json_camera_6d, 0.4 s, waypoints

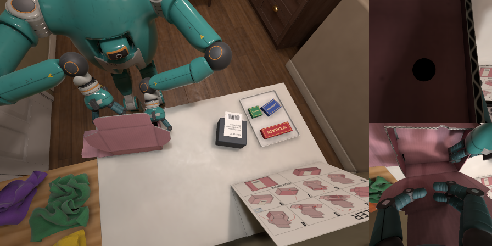R -256 10 618, 28 76 58, 95 -30 -7, 11, tips 0 -16 130, 12 12 130, -12 12 130. L -110 73 738, 17 95 24, 98 -19 6, 4, tips 0 13 129, 12 -8 129, -12 -9 127. Base. Camera 751, 0 -36 -93
{"right": {"position": [-0.256, 0.010, 0.618], "rotation": [-0.124, -0.572, 0.811, 0.952, -0.300, -0.066], "gripper": 0.011, "thumb": [0.000, -0.016, 0.130], "index": [0.012, 0.012, 0.130], "middle": [-0.012, 0.012, 0.130]}, "left": {"position": [-0.110, 0.073, 0.738], "rotation": [-0.105, -0.227, 0.968, 0.980, -0.191, 0.061], "gripper": 0.004, "thumb": [0.000, 0.013, 0.129], "index": [0.012, -0.008, 0.129], "middle": [-0.012, -0.009, 0.127]}, "base": [0.000, 0.000, 0.000]}

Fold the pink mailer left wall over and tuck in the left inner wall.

{"right": {"position": [-0.205, 0.055, 0.608], "rotation": [-0.125, -0.561, 0.818, 0.952, -0.301, -0.061], "gripper": 0.010, "thumb": [0.000, -0.014, 0.129], "index": [0.012, 0.013, 0.131], "middle": [-0.012, 0.013, 0.131]}, "left": {"position": [-0.110, 0.073, 0.738], "rotation": [-0.107, -0.216, 0.970, 0.980, -0.190, 0.065], "gripper": 0.000, "thumb": [0.000, -0.003, 0.120], "index": [0.012, 0.003, 0.122], "middle": [-0.012, 0.009, 0.111]}, "base": [0.000, 0.000, 0.000]}
